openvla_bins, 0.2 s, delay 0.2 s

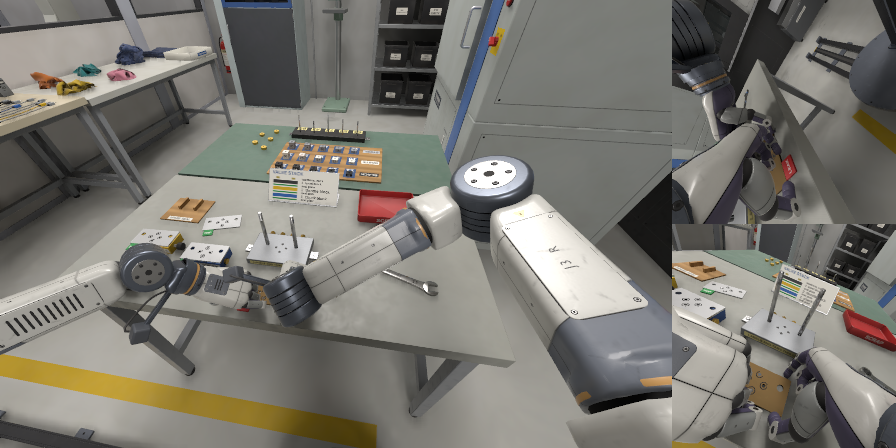R -124 164 589, -31 67 68, 15 -67 73, 36, tips 15 12 119, 16 82 121, 6 45 62, -10 43 56, -22 42 51. L -208 184 578, 5 46 89, -99 -9 10, 26, tips 17 -18 106, 16 -75 108, 6 -44 74, -10 -40 66, -22 -39 59. Base. Head -2 43. Camera 532, 0 -73 -68

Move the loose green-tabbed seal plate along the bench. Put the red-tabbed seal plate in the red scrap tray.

114 118 122 128 132 123 99 128 127 126 127 127 125 128 128 128 128 127 129 128 128 128 112 110 120 128 128 128 101 128 128 128 128 126 129 128 128 128 128 128 128 128 128 128 128 128 128 128 128
